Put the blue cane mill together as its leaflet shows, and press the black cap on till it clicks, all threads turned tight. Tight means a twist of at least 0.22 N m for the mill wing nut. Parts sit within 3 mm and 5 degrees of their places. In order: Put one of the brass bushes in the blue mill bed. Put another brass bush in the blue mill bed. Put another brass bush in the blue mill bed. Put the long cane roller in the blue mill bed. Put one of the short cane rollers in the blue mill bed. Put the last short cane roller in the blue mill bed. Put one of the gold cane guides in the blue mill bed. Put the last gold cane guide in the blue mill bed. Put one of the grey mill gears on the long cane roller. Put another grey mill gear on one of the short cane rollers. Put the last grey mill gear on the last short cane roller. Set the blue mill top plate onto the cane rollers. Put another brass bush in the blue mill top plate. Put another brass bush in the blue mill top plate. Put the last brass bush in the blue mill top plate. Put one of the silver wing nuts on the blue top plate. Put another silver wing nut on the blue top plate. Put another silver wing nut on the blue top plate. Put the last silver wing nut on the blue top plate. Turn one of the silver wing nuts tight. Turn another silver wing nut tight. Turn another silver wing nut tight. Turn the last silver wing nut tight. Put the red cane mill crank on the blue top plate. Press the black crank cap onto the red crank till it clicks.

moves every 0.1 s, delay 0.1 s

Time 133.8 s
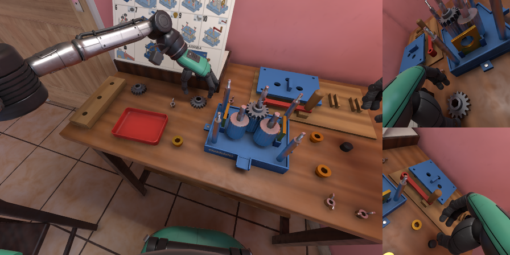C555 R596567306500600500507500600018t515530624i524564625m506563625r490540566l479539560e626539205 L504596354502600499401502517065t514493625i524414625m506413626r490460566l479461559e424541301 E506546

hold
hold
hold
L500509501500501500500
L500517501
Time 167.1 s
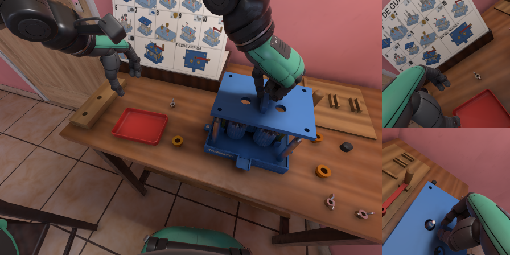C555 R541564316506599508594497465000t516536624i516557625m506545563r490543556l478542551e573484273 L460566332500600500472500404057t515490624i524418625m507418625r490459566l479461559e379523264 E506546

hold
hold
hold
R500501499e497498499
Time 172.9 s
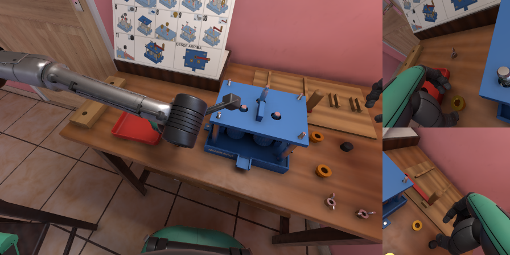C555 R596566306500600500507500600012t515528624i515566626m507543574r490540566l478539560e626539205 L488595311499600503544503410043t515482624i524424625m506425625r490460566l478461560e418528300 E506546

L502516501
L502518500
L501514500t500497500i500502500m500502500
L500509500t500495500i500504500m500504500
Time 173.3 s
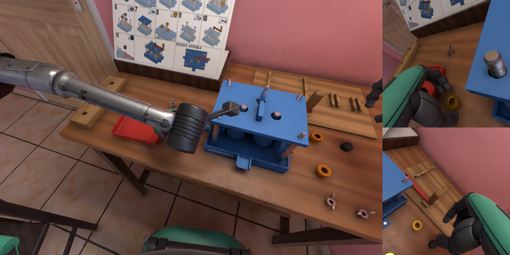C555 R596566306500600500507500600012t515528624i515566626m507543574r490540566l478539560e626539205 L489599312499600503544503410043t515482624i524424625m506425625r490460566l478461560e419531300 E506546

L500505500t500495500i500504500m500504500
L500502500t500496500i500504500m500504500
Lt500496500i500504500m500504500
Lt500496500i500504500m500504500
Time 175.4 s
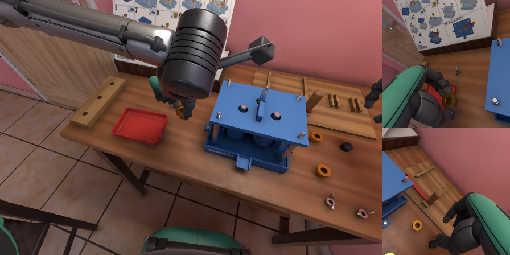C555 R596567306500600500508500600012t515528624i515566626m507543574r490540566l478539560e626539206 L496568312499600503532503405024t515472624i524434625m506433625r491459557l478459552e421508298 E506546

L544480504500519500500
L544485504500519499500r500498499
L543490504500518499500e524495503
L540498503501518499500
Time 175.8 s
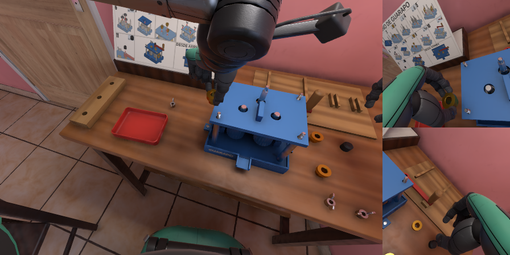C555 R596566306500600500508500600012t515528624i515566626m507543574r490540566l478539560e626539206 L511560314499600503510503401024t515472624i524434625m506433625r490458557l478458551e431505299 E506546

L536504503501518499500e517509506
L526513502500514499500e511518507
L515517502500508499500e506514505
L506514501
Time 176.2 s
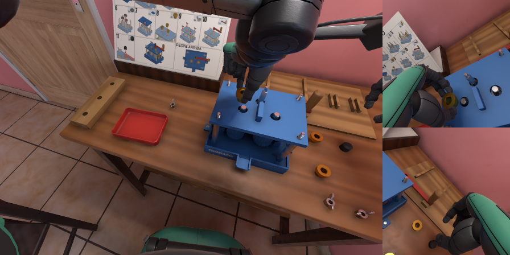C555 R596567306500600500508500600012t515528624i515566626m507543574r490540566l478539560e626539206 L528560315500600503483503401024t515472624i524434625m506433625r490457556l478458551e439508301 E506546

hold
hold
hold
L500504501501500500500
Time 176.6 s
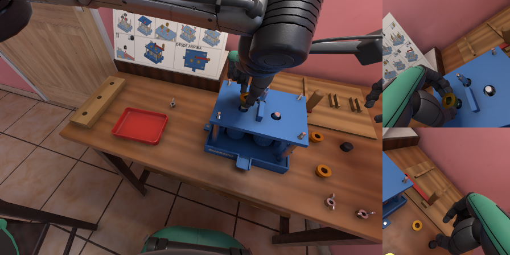C555 R596566306500600500508500600012t515528624i515566626m507543574r490540566l478539560e626539205 L530564315501600503481503402024t515472624i524434625m506433625r490457556l478458551e440510302 E506546

L500507501
L500509501
L500508500500500501500t500484496
L500509500
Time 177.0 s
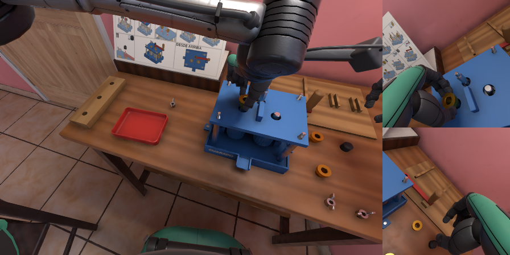C555 R596567306500600500508500600012t515528624i515566626m507543574r490540566l478539560e626539205 L530566316500600504481504402024t515472624i524434625m506433625r490457556l478458551e440511302 E506546

L500509500
L500509500
L499507500
L499504500
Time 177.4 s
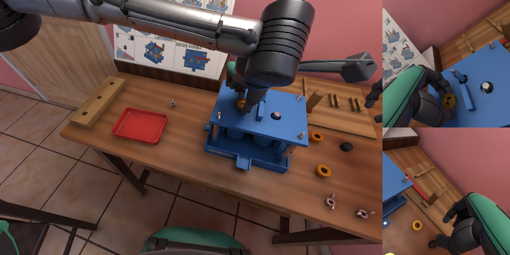C555 R596567306500600500508500600012t515528624i515566626m507543574r490540566l478539560e626539206 L530570316500600504481504402024t514473624i524434625m506433625r490457556l478458551e441512303 E506546

hold
L500501500
hold
Lt501487497i499506499m500506498
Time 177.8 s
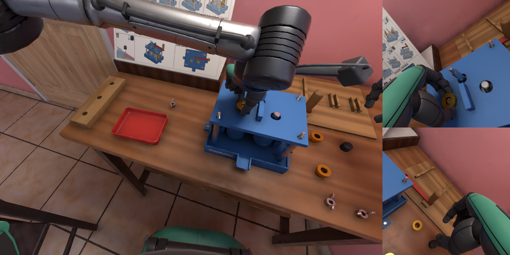C555 R596567306500600500508500600012t515528624i515566626m507543574r490540566l478539560e626539206 L530571316500600504481504402024t514473624i524434625m506433625r490457556l478458551e441513303 E506546

Lt500496499i500502499m500502499
Lt500501500i500499500m500499500
Lt500502500i500499500m500499500
Lt500502500i500498500m500499500
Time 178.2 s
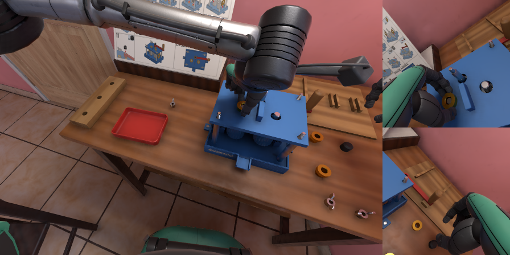C555 R596567306500600500508500600012t515528624i515566626m507543574r490540566l478539560e626539206 L530571316500600504481504402026t514473624i524433625m506432626r490457556l478458551e441513303 E506546

Lt500503500i500498500m500498500
Lt500507500i500494500m500495500r500501501l500501501
Lt500508500r500501502
Lt501508501r500502506l501502505
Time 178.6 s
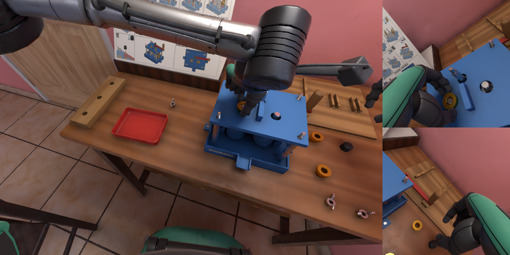C555 R596566306500600500508500600012t515528624i515566626m507543574r490540566l478539560e626539206 L530571316500600504481504402034t514477624i524428625m506428626r490458556l478459551e441513303 E506546

Lr500501504l501501504
R498499501500499500500 L499499499r500501507l501502504
R491495504500495500500 L498490499l501501503
R482491508500491500500 L495480500r500501503
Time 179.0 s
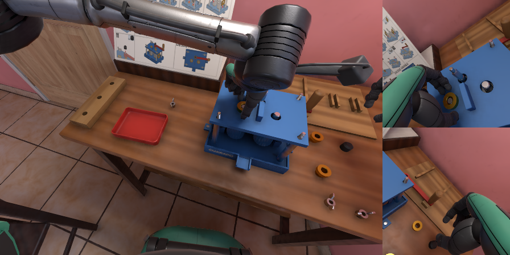C555 R595566306500600500506500600012t515528624i515566626m507543574r490540566l478539560e626539206 L530571316499600504481503402041t515482625i524426625m506426626r490459563l479461557e441513303 E506546

R473489513501487499500 L482474504500501499500t500499500r500500502l500500502e477489495
R467491516501486500500 L466476508t500497500r500500501e462491492
R467492516501486500500 L453483511499502500500e449495489
R470491514501487500500 L446490512l500499501e443500484
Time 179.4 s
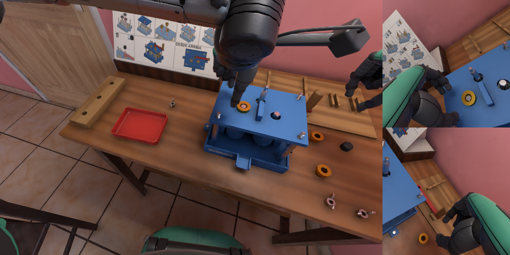C555 R584563312500600501489499599012t515528624i515566626m507543574r490540566l478539560e627532213 L520561318500600504480504402040t515482625i524426625m506426626r490460566l479462559e432510301 E506546

R476492511501488501500 L443497512499502500500
R482491508501491501500 L443499512499502500500
R490495504500495501500 L443503512
R497497501500498500500 L444504512499501501500e449512466
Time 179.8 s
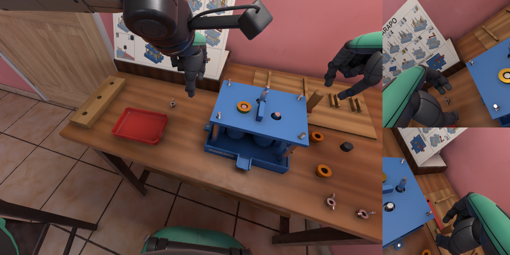C555 R575559316500600501474499596012t515528624i515566626m507543574r490540566l478539560e628524221 L497560323501600502477502403039t515481625i524426625m506426626r490460566l479461560e408512293 E506546

R500499500 L444505512e453513462
L444505512499502500500e457514458
L443507512499502500500
L443507513
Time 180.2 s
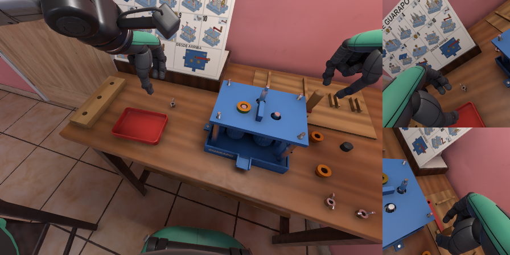C555 R575559316500600501473499596012t515528624i515566626m507543574r490540566l478539560e628524222 L475562328501600501475501403039t515481625i524426625m506426626r490460566l479461560e389518278 E506546

L446509511499501500500
L451508510499502500500
L460506509
L469504507500501501500
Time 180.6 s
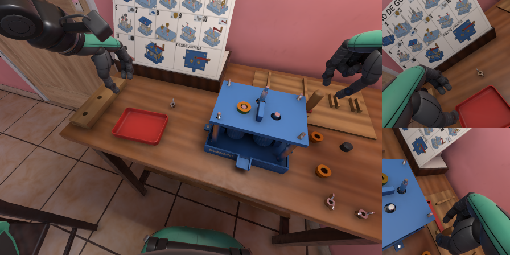C555 R575559317500600501473499596012t515528624i515566626m507543574r490540566l478539560e628524222 L456565332501600500473500404039t515481625i524426625m506426626r490460566l479461560e378525261 E506546

L482502504
hold
hold
hold
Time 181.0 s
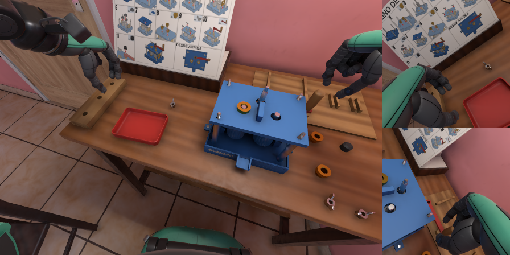C555 R575559317500600501473499596012t515528624i515566626m507543574r490540566l478539560e628524222 L447567334500600500472500404039t515481625i524426625m506426626r490460566l479461560e375526255 E506546

hold
hold
B499501492
B497504477
B495507460
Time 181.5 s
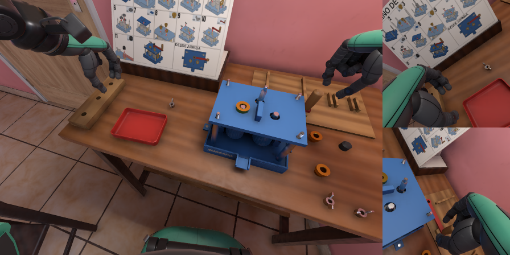C555 R575559316500600501473499596012t515528624i515566626m507543574r490540566l478539560e628523223 L447567334500600500472500404039t515481625i524426625m506426626r490460566l479461560e375526254 E506546

B493509446
B492511435
B491512428
B491513426
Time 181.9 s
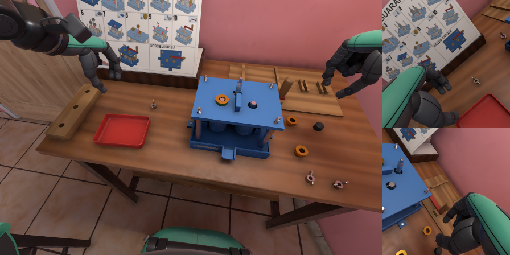C555 R575559317500600501473499596012t515528624i515566626m507543574r490540566l478539560e628524222 L447567334500600500472500404039t515481625i524426625m506426626r490460566l479461560e375526255 E506546

B491512429
B492511436
B494508447
B496506462
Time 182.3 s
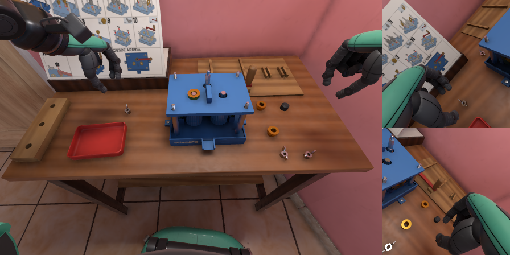C555 R575559317500600502473499596012t515528624i515566626m507543574r490540566l478539560e628524225 L447567334500600500472500404039t515481625i524426625m506426626r490460566l479461560e375526253 E506546

B497503479
hold
hold
hold
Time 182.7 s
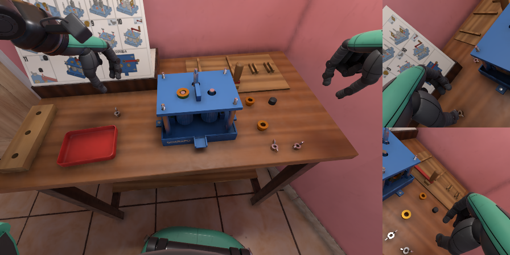C555 R575559317500600501473499596012t515528624i515566626m507543574r490540566l478539560e628524222 L447567334500600500472500404039t515481625i524426625m506426626r490460566l479461560e375526255 E506546

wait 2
Rt500495501i500507501m499500505
Rt499483502i499520502m498506525
Rt500472501i505531500m497528544
Rt500470498i506527498m496557542
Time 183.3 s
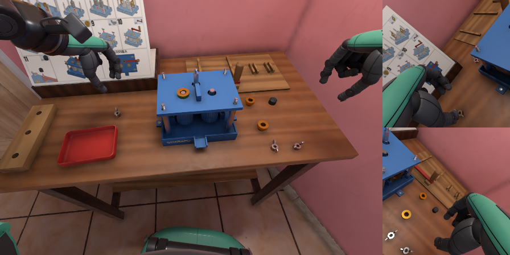C555 R575559317500600501473499596031t515517626i515580628m506545592r490540566l478539560e628524222 L447567334500600500472500404039t515481625i524426625m506426626r490460566l479461560e375526255 E506546

Rt501476497i506519497
Ri505510498m503533505
Rm504514500
hold
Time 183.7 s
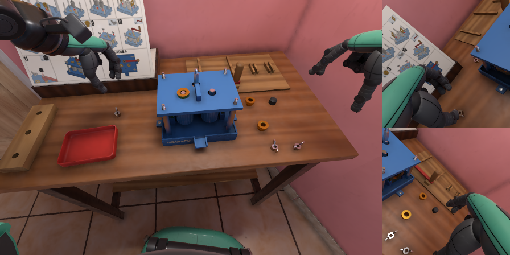C555 R575559317500600501473499596096t515489623i523605624m504602625r490540566l478539560e628524222 L447567334500600500472500404039t515481625i524426625m506426626r490460566l479461560e375526255 E506546

hold
hold
R495513502500498500500t499509502i500495501m500496500
R490526505500495500500t499515502i500490501m500490500
R480536509500490500500t500515501i500489500m500489500
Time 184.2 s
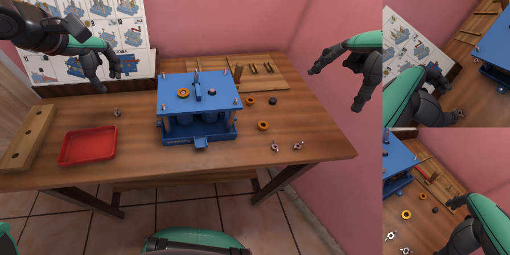C555 R574561317500600502472499596096t515490623i524603625m506605626r490540566l478539560e628524222 L447567334500600500472500404039t515481625i524426625m506426626r490460566l479461560e375526255 E506546

R472537514501487501500t500510500i500493499m500489500
R466539516501485501500t500509499i500492499m500489499
R466539516501485501500t500511500i500489500m500488500
R471539513502486501500t500511500i500488500m500488500
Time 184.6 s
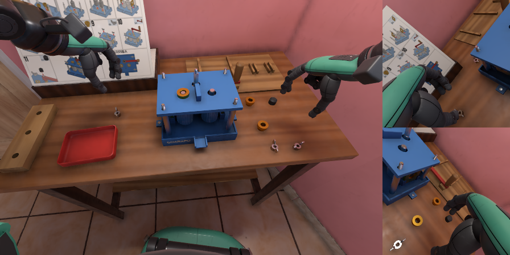C555 R564576322499600501457499590069t515506625i524590625m506590625r490540566l478539560e626520232 L447567334500600500472500404039t515481625i524426625m506426626r490460566l479461560e375526255 E506546

R477538510502489501500t500504500i500490500m500489500
R486534506501493501500t500502500i500495500m500495500e494508520
R493527503t500502500i500497500m500497500e498512510
R498516501i500498500m500498500
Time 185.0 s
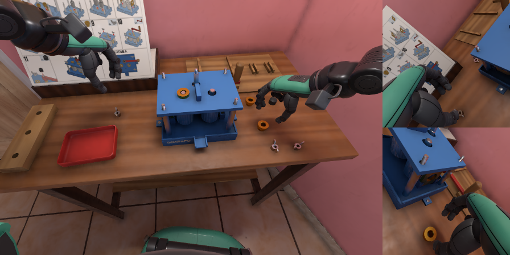C555 R554591326498600502443498582047t515515625i524577625m506577625r490540566l478539560e623520244 L447566334500600500472500404039t515481625i524426625m506426626r490460566l479461560e375526255 E506546

R500505500501500500500t501512498i500494499m500493498r500500498l500500498
Rt500502500i500499500m500499500r500499500l501500500
R500499500t500498500i500501500m500502500r500500501
Rm500503501r500500501l500500501
